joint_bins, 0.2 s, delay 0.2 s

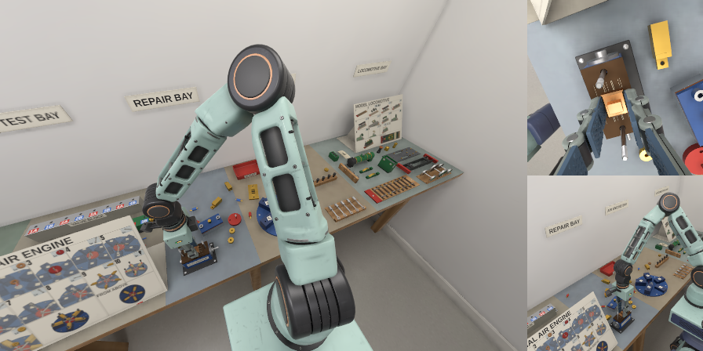R joints 10 41 58 126 -54 43 -3, 327 237 89, 0 0 -100, 100 -3 0, 26. Torso joints 425. Base. Camera -5 104 714, 65 -27 -71, -38 -92 0

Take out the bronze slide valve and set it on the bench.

136 121 138 128 138 134 120 32 128 128 128 128
